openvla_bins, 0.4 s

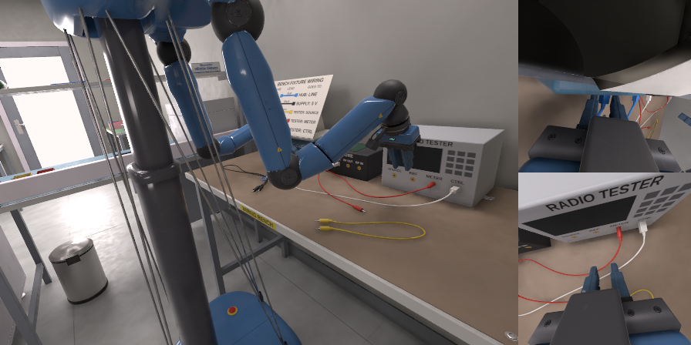R 420 -25 750, 43 75 51, 57 21 -79, 24. L 176 -81 1228, 73 68 -4, 38 -45 -81, 24. Base. Camera 403, -11 -94 -33

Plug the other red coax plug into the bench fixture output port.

128 128 128 128 128 128 65 104 111 120 156 117 144 65 128 128 128
